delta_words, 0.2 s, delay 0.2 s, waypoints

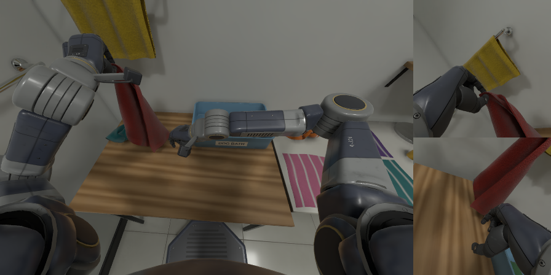R -105 459 296, -15 99 -3, -81 -11 57, 32, tips 15 15 124, 15 79 125, 6 43 74, -10 40 66, -21 39 60. L -267 182 399, -20 67 72, 18 74 -65, 0, tips 17 -39 123, 16 -56 124, 7 -45 63, -11 -43 56, -22 -42 51. Base. Head 0 52. Camera 615, 0 79 61, 100 0 0

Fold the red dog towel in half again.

R left 14 down 7 away 3 tipaway 13 ccw 5 tipright 7 close 1t500501500i500500500m500500500l500500500 L right 9 up 2 away 7 ccw 6t500493497i501509497m500500500r500500500l501501502 B500500500 E501500
